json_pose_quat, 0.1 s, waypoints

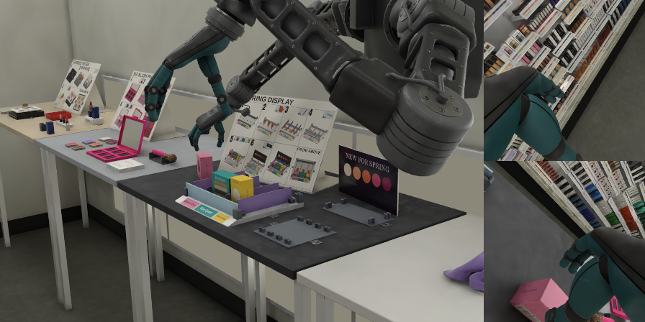R 432 -780 125, 8 -37 -93, 98 21 0, 62, tips 15 8 124, 23 85 126, 6 85 125, -10 40 66. L 461 301 433, 0 0 -100, -100 0 0, 96, tips 15 12 123, 21 -106 124, 4 -106 125, -12 -107 122. Base. Camera 440 1359 617, -5 -97 -25, -100 7 -4
{"right": {"position": [0.432, -0.780, 0.125], "rotation": [0.149, 0.617, 0.763, -0.121], "gripper": 0.062, "thumb": [0.015, 0.008, 0.124], "index": [0.023, 0.085, 0.126], "middle": [0.006, 0.085, 0.125], "ring": [-0.010, 0.040, 0.066]}, "left": {"position": [0.461, 0.301, 0.433], "rotation": [0.000, -0.707, 0.707, 0.000], "gripper": 0.096, "thumb": [0.015, 0.012, 0.123], "index": [0.021, -0.106, 0.124], "middle": [0.004, -0.106, 0.125], "ring": [-0.012, -0.107, 0.122]}, "base": [0.000, 0.000, 0.000]}

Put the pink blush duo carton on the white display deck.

{"right": {"position": [0.438, -0.808, 0.116], "rotation": [0.152, 0.618, 0.761, -0.124], "index": [0.023, 0.086, 0.126], "ring": [-0.010, 0.040, 0.064]}, "left": {"position": [0.460, 0.301, 0.433]}, "base": [0.000, 0.001, -0.001]}
